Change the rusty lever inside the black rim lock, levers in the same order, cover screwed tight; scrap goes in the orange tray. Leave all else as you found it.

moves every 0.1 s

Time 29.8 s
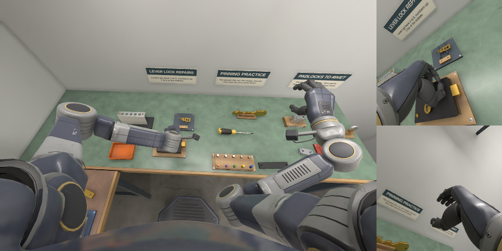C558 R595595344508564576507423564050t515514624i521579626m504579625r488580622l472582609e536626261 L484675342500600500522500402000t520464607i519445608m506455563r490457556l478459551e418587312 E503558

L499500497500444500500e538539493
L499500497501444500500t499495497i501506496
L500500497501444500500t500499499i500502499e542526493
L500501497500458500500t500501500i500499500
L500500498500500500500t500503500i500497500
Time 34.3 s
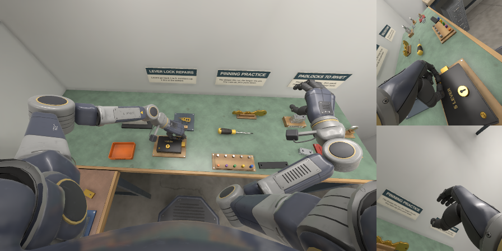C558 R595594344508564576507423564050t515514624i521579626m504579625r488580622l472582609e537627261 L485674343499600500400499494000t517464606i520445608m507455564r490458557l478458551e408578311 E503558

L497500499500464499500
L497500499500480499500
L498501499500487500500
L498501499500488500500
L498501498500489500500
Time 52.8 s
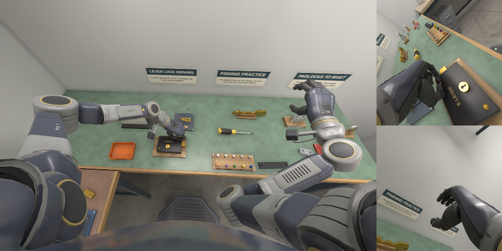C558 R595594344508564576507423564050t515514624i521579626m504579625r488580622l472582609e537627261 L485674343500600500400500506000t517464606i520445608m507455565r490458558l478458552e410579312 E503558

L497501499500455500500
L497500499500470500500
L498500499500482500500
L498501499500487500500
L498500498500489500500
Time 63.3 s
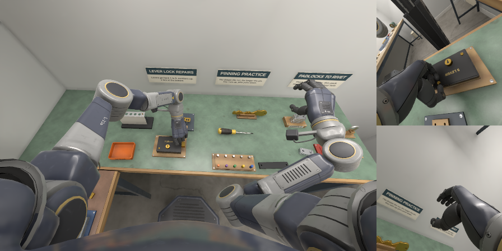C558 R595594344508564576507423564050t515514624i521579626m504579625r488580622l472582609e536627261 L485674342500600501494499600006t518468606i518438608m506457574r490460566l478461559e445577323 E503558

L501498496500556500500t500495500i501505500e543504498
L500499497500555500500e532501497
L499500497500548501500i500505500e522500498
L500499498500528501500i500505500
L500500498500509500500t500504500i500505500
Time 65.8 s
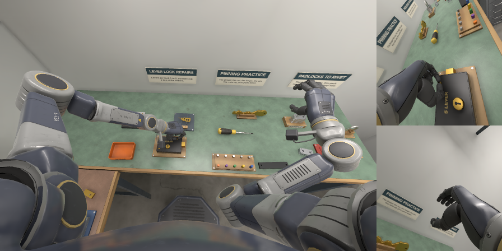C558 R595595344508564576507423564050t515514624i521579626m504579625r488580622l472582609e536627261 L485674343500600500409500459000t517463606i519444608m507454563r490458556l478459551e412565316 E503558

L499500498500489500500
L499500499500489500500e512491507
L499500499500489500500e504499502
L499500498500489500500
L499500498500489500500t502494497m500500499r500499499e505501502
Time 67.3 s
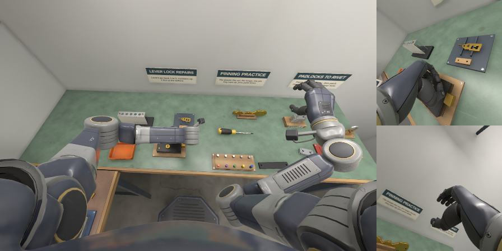C558 R595595344508564576507423564050t515514624i521579626m504579625r488580622l472582609e536627262 L484674342500600500581500441000t518464606i519445608m507455562r490457556l478459551e431599310 E503558

L501501499501473500500t500502500i499498500
L500501500500518500500t500504501i499497500e488494502
L499500501500547500500t500505501i499496500e466480507
L498499500501556500500t500502500e460472507
L498499500501556500500i500496500m500501503r500502502l500501501
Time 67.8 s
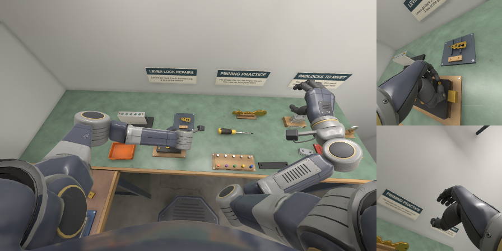C558 R595595344508564576507423564050t515514624i521579626m504579625r488580622l472582609e536627262 L484674342500600501541501409006t518468606i518440608m507455563r490457556l478459551e426595311 E503558

L499499500500556500500m500502507r500501504l501503503e464461506
L501499500500556500500i500498500m500502507r500503505l501502505
L501499501499556500500t499500500m500501507r500501506e471462501
L501499501499555499500m500500505l500500502
L501499501500555499500r500500504l500500502
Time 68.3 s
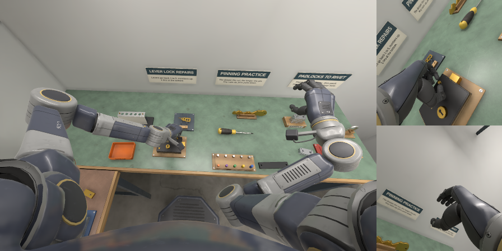C558 R595594344508564576507423564050t515514624i521579626m504579625r488580622l472582609e536626262 L484674342499600500441499419005t518468606i518438608m507457573r490460563l479461556e410574313 E503558

L501498501500556499500
L502498502500556499500r500500502l500500502
L503498502500556499500m500500501e526484515
L504498501500556499500l501500502e519504508
L503498499500556500500e514523503
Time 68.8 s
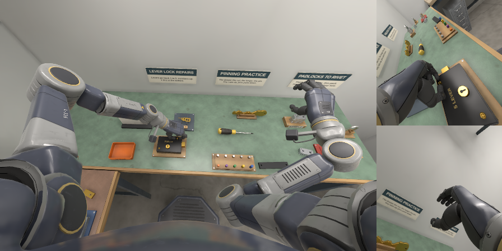C558 R595595344508564576507423564050t515514624i521579626m504579625r488580622l472582609e536627261 L485674343500600501401500512005t517468606i518438608m507457574r490460566l479461559e418563320 E503558

L501499498500556501500e516535500
L499500498500555501500e528534503
L499500497499555501500
L501499497499556501500
L502499498500556501500e557512505
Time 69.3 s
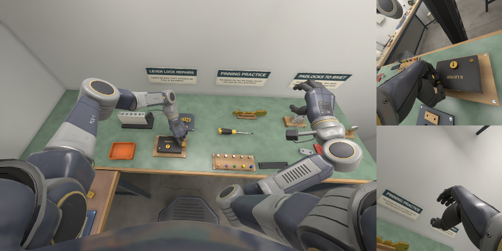C558 R595595344508564576507423564050t515514624i521579626m504579625r488580622l472582609e537627261 L485674342500600501461499592005t517468606i518438608m507457574r490460566l479461560e436575322 E503558

L502499497500556501500
L501499496500556501500i500501500e547507498
L501499496500556500500t500496500i500505500
L500499497499555500500
L500499498500541501500i501505500e517499498
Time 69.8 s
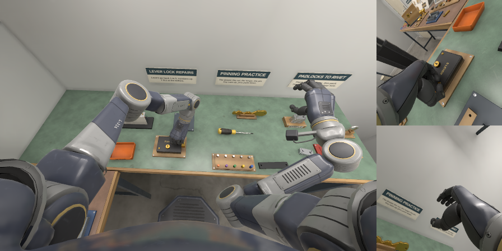C558 R595595344508564576507423564050t515514624i521579626m504579625r488580622l472582609e536627261 L485674342500600500558500581000t517464606i518442608m507457574r490460566l479461560e458577322 E503558

L500500498500519501500t500498501i501505500
L499500499500504500500i501505500
L499500499t500502500i500501499
Lt500499498i500503497m500500498r500500499l500500499
L500500499500485500500t501498498m500500497r500500497l500500498
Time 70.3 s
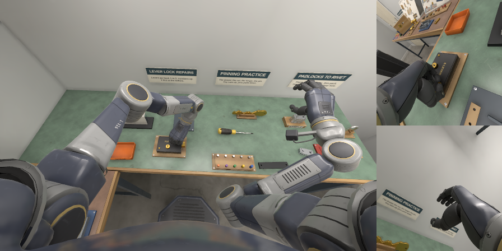C558 R595595344508564576507423564050t515514624i521579626m504579625r488580622l472582609e536627261 L485674341500600500563500577000t517464606i519445608m507457573r490460565l479461559e459577322 E503558

L501500499501462500500t501496498i501504498m500500497l500500497
L500500500501448499500i501505498m500500497r500500497
L499500501500444499500t501497499i501504499m500500497l500499498
L499500501500444499500r499499498
L499500501500444499500t501496499i501505498m500500498l500499498
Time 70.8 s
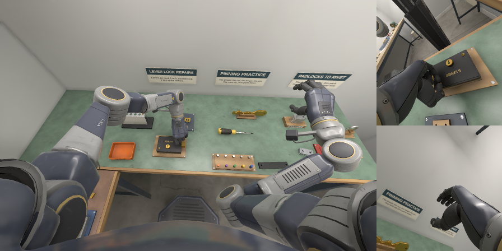C558 R595595344508564576507423564050t515514624i521579626m504579625r488580622l472582609e536627261 L485674342500600500472499596000t517464605i519445608m507457569r490459561l479460556e443581322 E503558

L499501501500444499500t501496498r500499498
L499501501501443500500t501495498i500506497m500499498r500499498
L498500501501443500500i500507496m500499498r500499498l500499499
L498500501500443499500t502494498i501508496m500499498l500499498e451494480
L498500500500445499500t502494497i502509495m500500498r500499498
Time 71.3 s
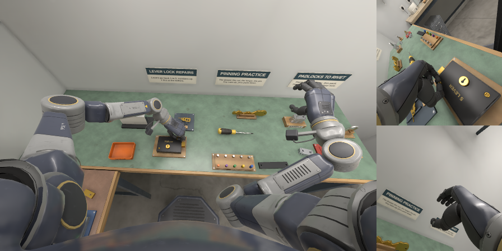C558 R595595344508564576507423564050t515514624i521579626m504579625r488580622l472582609e537627261 L485674343499600500403499523000t517463605i519444608m507455566r490458559l478459553e414580313 E503558

L497500499501449500500
L497500498501457500500t502492496i502509494m500500498r500499498l500500499
L498500498501471499500
L498500498500483499500
L499500498500488500500
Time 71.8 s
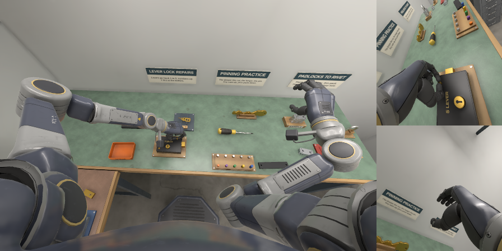C558 R595595344508564576507423564050t515514624i521579626m504579625r488580622l472582609e536627261 L485674343500600500406500465000t516463605i520445608m507455564r490457557l478459552e409568314 E503558

L499500498500489500500
L499500498500490500500
L499500498500490500500
L499500498501489500500e511494506
Re498499504 L499500498501489500500e504499502
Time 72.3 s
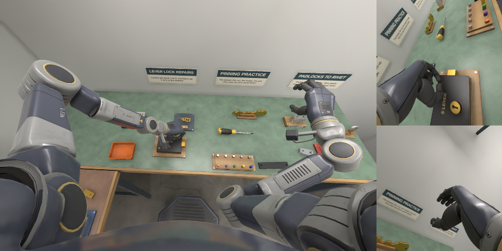C558 R595595344508564576507423564050t515514624i521579626m504579625r488580622l472582609e537627261 L485674343501600501415501447000t516463605i520445608m507455564r490457557l478459552e417560319 E503558

L498500498500489501500e502500501
L499500498500485500500
L500500498500470499500t504492497m500499499r500500499l500499499e505510501
L499500498500455499500e494530493
L499501497500447500500e484556481
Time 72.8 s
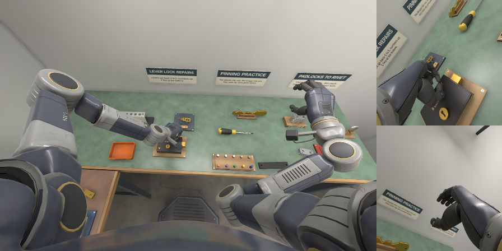C558 R595595344508564576507423564050t515514624i521579626m504579625r488580622l472582609e536626261 L484674343501600501456501410000t516464606i520445607m507455563r490457556l478458551e417565319 E503558

L500501496499444501500e495565479
L500501496499444500500e516557486
L501501497500444500500e530548491
L502501497500443500500e538543492
L502501498500443500500t503494496i500506497
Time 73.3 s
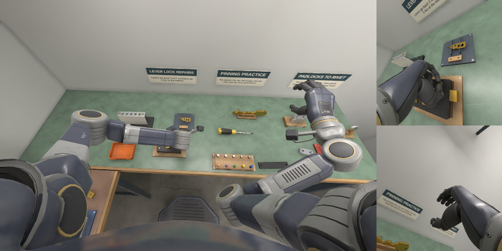C558 R595594344508564576507423564050t515514624i521579626m504579625r488580622l472582609e536626262 L484674342500600500556500417000t516464606i520445607m507454563r490457556l478458551e424593311 E503558

L502501498501444500500t501498499i500502499e543528494
L502501498501447500500t500501500i500499500
L502501499500466500500t500502500i500498500
Lt500504500i500496500
L500500499501498500500t500504500i500496500
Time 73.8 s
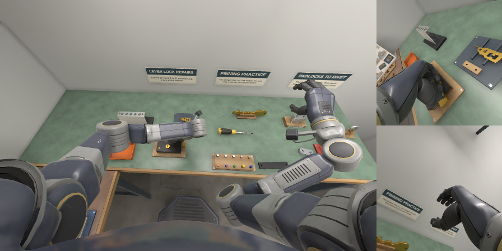C558 R595595344508564576507423564050t515514624i521579626m504579625r488580622l472582609e536626261 L484674341500600500594500465003t516466606i520442607m507454563r490457556l478458551e439603308 E503558

hold
Li500497500m500501504r500501502l500501501
Lt501500501i499498501m500501506r500502506l501502505
Lm500500506r500501505l501503504
L499500501i499499500m499500506r500501503l500501504
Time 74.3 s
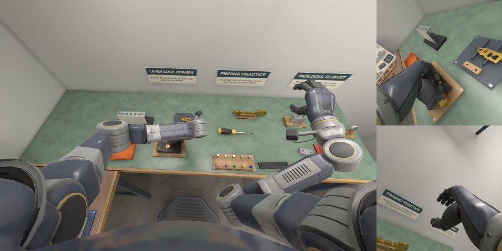C558 R595594344508564576507423564050t515514624i521579626m504579625r488580622l472582609e536626262 L484674341500600500594500465006t517468607i519438608m507455569r490459561l478461555e439603308 E503558

Lm499501505r500500502l500500503
L499499500m500501504r500500502
Lr500500502
Lr500500502l501500501
Lr500500502l501500501
L500498499
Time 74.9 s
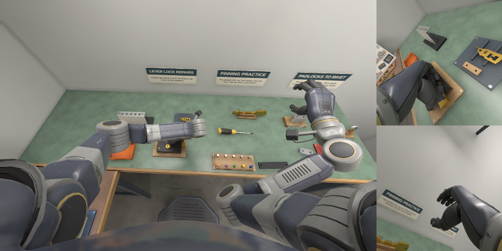C558 R595594344508564576507423564050t515514624i521579626m504579625r488580622l472582609e536626262 L484674342500600500594500465006t517468607i518438607m506456574r490459565l479460558e439603309 E503558

L500495499r500501501l500501501
L499490499r500501501
L499485499500501500500e497493505
L499486499500506500500
L497492498500514500500
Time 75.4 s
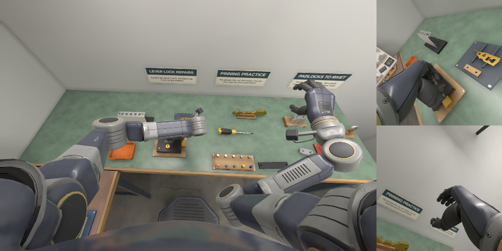C558 R595595344508564576507423564050t515514624i521579626m504579625r488580622l472582609e536626261 L484668342500600501591500459006t517468607i518438607m506456574r490460566l478461559e437601310 E503558

L495497497500525500500
L493499497500536500500e469485502
L492500496500544500500e462477503
L491500495500549500500e458470502
L491500495500551500500e457463501
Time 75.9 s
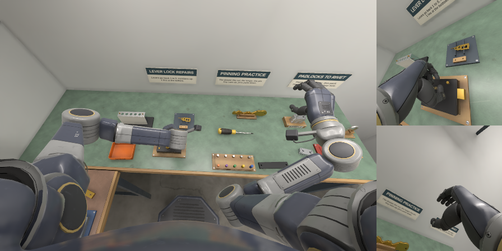C558 R595595344508564576507423564050t515514624i521579626m504579625r488580622l472582609e536627261 L480668340500600500537500407006t517468607i518438607m506456574r490460566l478461559e420591311 E503558

L492500495500552500500e461457500
L493500495500552500500e466454499
L492500494500552500500e468460493
L492499495500552500500e476463493
L493499496500551499500e490460501
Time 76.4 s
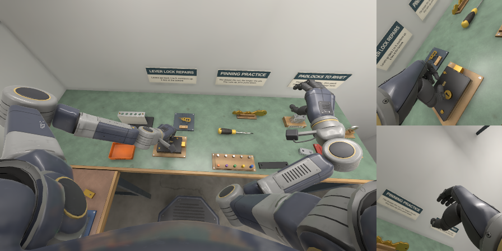C558 R595594344508564576507423564050t515514624i521579626m504579625r488580622l472582609e537627262 L476668338499600501443500418006t517468607i518438607m506456574r490460566l478461559e402569309 E503558

L494499497500551499500e502464507
L495499496500552500500
L495499497500552500500
L495499496499552500500e516494511
L495499495499552500500e511508507
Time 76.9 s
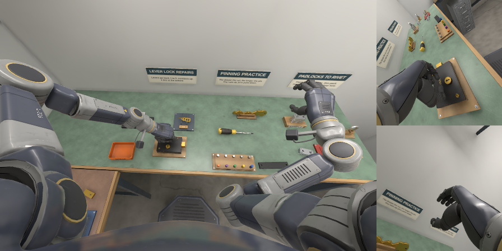C558 R595594344508564576507423564050t515514624i521579626m504579625r488580622l472582609e536626261 L472668335499600501400499502006t517468607i518438607m506456574r490460566l478461559e406556313 E503558

L494499494499552500500e507521503
L493499493499551500500e509530503
L493500493499551500500e514530504
L493501493500552501500e525520511
L493500493500552501500e534510516
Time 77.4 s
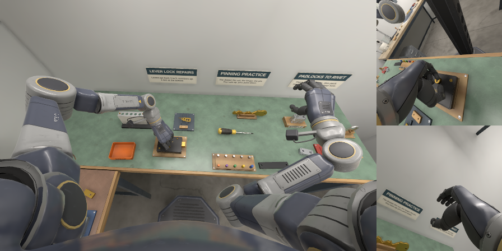C558 R595594344508564576507423564050t515514624i521579626m504579625r488580622l472582609e537627261 L468669332500600501446499584006t517468607i518438607m506456574r490460566l478461559e413568316 E503558

L495499493499552500500e534507514
L495499492499552500500e532503512
L494500492500551501500e529501510
L493500493500550501500e524500507
L493500494500544500500
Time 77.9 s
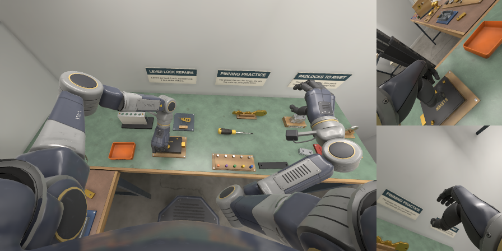C558 R595595344508564576507423564050t515514624i521579626m504579625r488580622l472582609e536627261 L464669329500600500538500593006t517468607i518438607m506456574r490460566l478461559e428569322 E503558

L494500494500535500500e513499504
L496502496500524501500e505506500
L498506497500513501500
L499507499500505500500
L500506499
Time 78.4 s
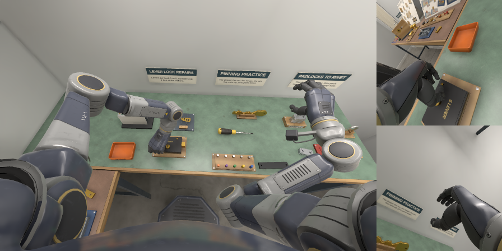C558 R595595344508564576507423564050t515514624i521579626m504579625r488580622l472582609e537627261 L462672328500600500565500576006t517468607i518438607m506456574r490460566l478461559e431571323 E503558

hold
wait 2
L500500499
hold
L500501499
L500502499
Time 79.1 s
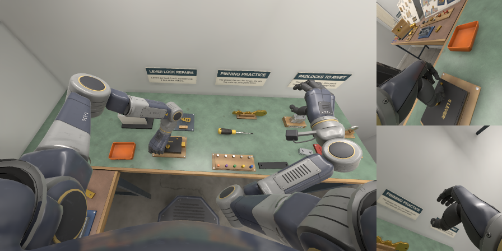C558 R595595344508564576507423564050t515514624i521579626m504579625r488580622l472582609e537627261 L462672328500600500565500576006t517468607i518438607m506456574r490460566l478461559e432572323 E503558

L500504498
L500506498
L500505498
L500503499
hold
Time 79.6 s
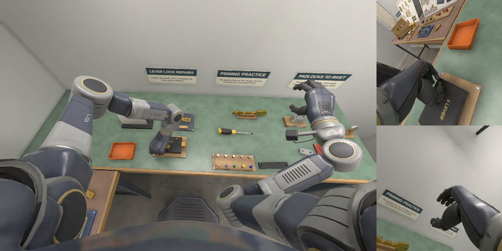C558 R595595344508564576507423564050t515514624i521579626m504579625r488580622l472582609e536627261 L462675328500600500565500576006t517468607i518438607m506456574r490460566l478461559e433573322 E503558

L499500499
Lt500496500i500504501
Lt500495500
Li500505500
Li500505500
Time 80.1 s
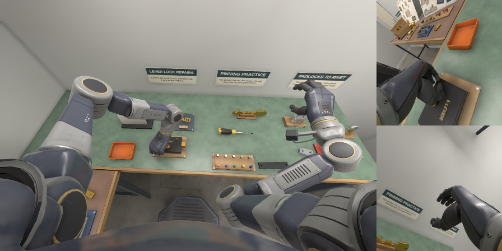C558 R595595344508564576507423564050t515514624i521579626m504579625r488580622l472582609e536627261 L462675328500600500565500576000t517464607i518442608m506456574r490460566l478461559e432573322 E503558

Lt500503500i500505500
L500500499500501500500i500503500
Lt501499498i501502498
Lt501496498i501503498m500500498r500500498l501499498
Li501504498m500500497r500500497
Lt500497499m500500497l500500497
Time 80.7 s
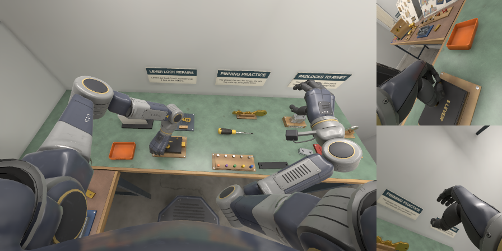C558 R595595344508564576507423564050t515514624i521579626m504579625r488580622l472582609e537627261 L462675328500600500565500576000t518464606i519445608m507456572r490460564l479460558e433573323 E503558

Lt500496498i500505497m500500497r500500497l500500498
Li501506497m500500497l500500498
Lt500495498i501507497m500500497r500499498l500499498
Lt501494497m500500497r500499498l500499498
Lt501493497i502508496l500499498
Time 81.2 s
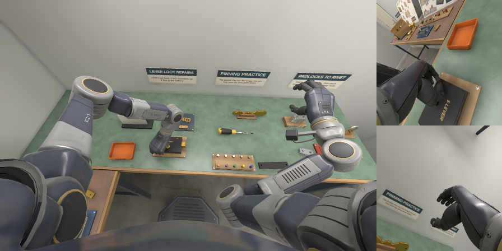C558 R595595344508564576507423564050t515514624i521579626m504579625r488580622l472582609e537627261 L462675328500600500565500576000t518464606i519445608m507456567r490459560l478460554e433573323 E503558

L501500499500496500500m500499498r499499498l500499498
L501500500501476500500t501492496i502509495m500499498r499499498
L500500500501455500500
L500501501500446500500m500500498r500499498l500500499
L500501501500444499500
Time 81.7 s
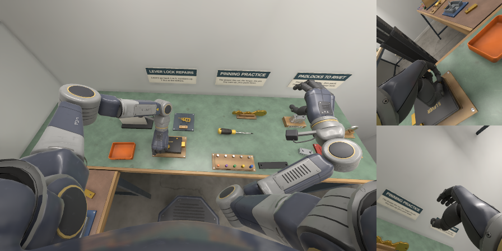C558 R595595344508564576507423564050t515514624i521579626m504579625r488580622l472582609e536627261 L463675328499600500506500600000t517463606i522445608m507455564r490458557l478459552e424577319 E503558

L499500501500443499500
L499501501500443500500
L498501501500444500500
L498501501501444500500
L498501500500443500500
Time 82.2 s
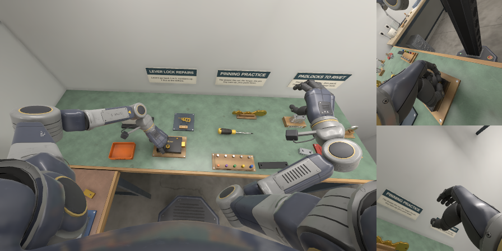C558 R595595344508564576507423564050t515514624i521579626m504579625r488580622l472582609e537627261 L463675329499600501416499555000t517463606i522445608m507455563r490458557l478459552e401580304 E503558

L497501500500443499500
L497501500500444499500t503492496i499510494m500500499r500499499l500499499
L497501499500448500500
L498500498500463500500
L499500498500480500500
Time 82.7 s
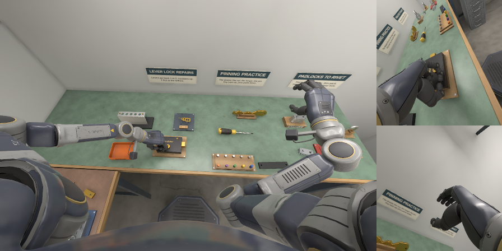C558 R595595344508564576507423564050t515514624i521579626m504579625r488580622l472582609e537627261 L462675329500600500404500472000t518463606i526447608m507455563r490457556l478458551e388574292 E503558

L499500498500488500500
L499500498500490500500
L499500498500491500500t503492496i495509493
L500501498500491500500
L500500500501491500500
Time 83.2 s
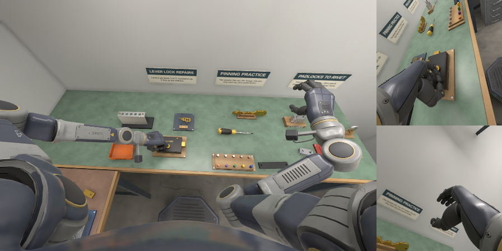C558 R595595344508564576507423564050t515514624i521579626m504579625r488580622l472582609e536627261 L462675328500600500410500456000t519463606i521446608m507455562r490457556l478458551e390567298 E503558

L499499502501491500500t504492496i499509494
L497499504501490500500t499495497i500507496e504494506
Re499499504 L496500504501490500500e497503496
L496500503500490501500i500507495e495504494
L495500502500488501500
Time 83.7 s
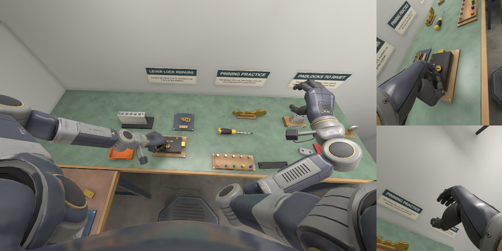C558 R595595344508564576507423564050t515514624i521579626m504579625r488580622l472582609e536626262 L463675328500600500420500440000t519461605i520447608m507455562r490457556l478458551e392565301 E503558

L496500503501473501500
L495500503501454500500e493529483
L494500502501445500500e490554464
L493500501500444500500t500493497i502509495
L493500500499443501500
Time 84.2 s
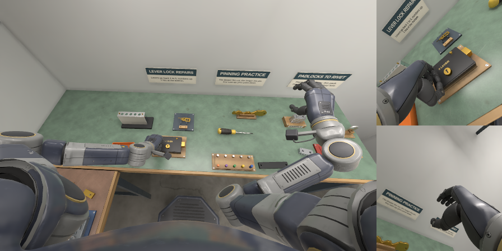C558 R595595344508564576507423564050t515514624i521579626m504579625r488580622l472582609e536626262 L463675329501600501494501400000t519461605i519447608m507455562r490457556l478458551e390585288 E503558

L493500499500443501500e529563477
L494500498500443500500e539559480
L495500496500443500500t499495497i501508495e548555480
L497500495500444500500t499500500i500502499e554547482
L498500494500448500500t499502501i500498501e551534491
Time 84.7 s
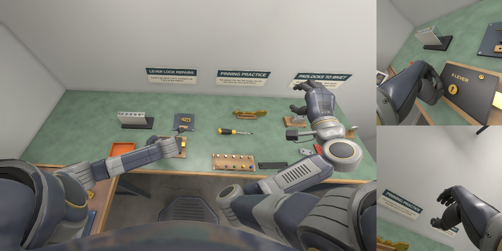C558 R595595343508564576507423564050t515514624i521579626m504579625r488580622l472582609e536627261 L462675329500600501583501445000t520459605i519448608m507455562r490457556l478458551e412616277 E503558

L499500494499482500500t499504501i500497501e516509500
L500501496500525500500t498505501i499496500e474484506
L498500498500548500500t498506501i499495499e451465511
L497500497500555500500t497508501i499493499m500501505r500500503l500500502
L498500498499557500500t497508501m500501506r500502506l501502505e452443517
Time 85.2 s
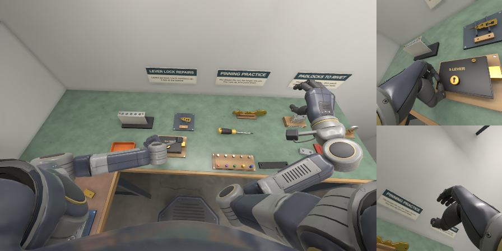C558 R595594344508564576507423564050t515514624i521579626m504579625r488580622l472582609e537627262 L461675329500600501540501408005t519468606i518440607m507456565r490457558l478458552e402606282 E503558

L500500499499557500500t498503500m500499507r500501504l501503506
L502500500500557500500t499499500m500500506r500502505l500501503e471436522
L502500499500557500500m500500505r500501504l500500502
L502499499499557500500m499500502r500502503l500500502
L502499499499557500500m499500502r500500502
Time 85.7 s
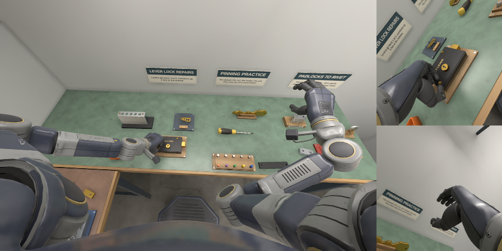C558 R595594344508564576507423564050t515514624i521579626m504579625r488580622l472582609e537626262 L462675329499600501440500420006t517468606i518438607m506456573r490460565l478460558e389574294 E503558

L502499499500557499500i500500501r500500502
L501499499500557499500l501500501
L501499498499557500500e518491521
L503499497499557500500
L504500495499557500500l500501501e518518514
